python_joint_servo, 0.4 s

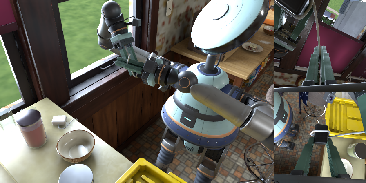R joints 129 55 -72 95 -41 98 -35, 330 -166 332, 10 60 -79, 98 10 20, 29. L joints 117 22 -81 99 -90 15 -121, 404 -168 400, 24 -97 2, 83 20 -52, 3. Torso joints 370. Camera 877 298 792, -61 -50 -61, -65 76 3
right.servo_j([2.247, 0.960, -1.259, 1.656, -0.718, 1.717, -0.605])
right.gripper.move(0.029)
left.servo_j([2.050, 0.381, -1.411, 1.729, -1.567, 0.256, -2.110])
left.gripper.move(0.003)
torso.move(0.370)

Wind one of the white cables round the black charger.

right.servo_j([2.243, 0.968, -1.262, 1.636, -0.746, 1.727, -0.623])
right.gripper.move(0.000)
left.servo_j([2.189, 0.381, -1.437, 1.888, -2.029, 0.251, -2.282])
left.gripper.move(0.006)
